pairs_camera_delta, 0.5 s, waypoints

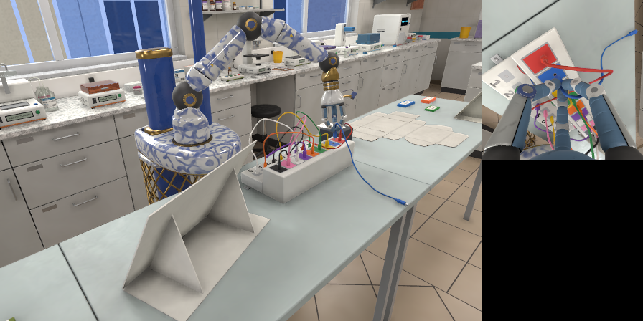R 369 -128 1226, 15 97 19, -32 23 -92, 3, tips 0 -12 147, 8 3 146, -7 3 147. Base. Camera 593, -4 -90 -42

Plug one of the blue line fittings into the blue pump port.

position x=-3 y=+14 z=+5 grip=-3 thumb thumb_x=+0 thumb_y=+5 thumb_z=-2 index index_x=-3 index_y=-2 index_z=-2 middle middle_x=+2 middle_y=-5 middle_z=-2
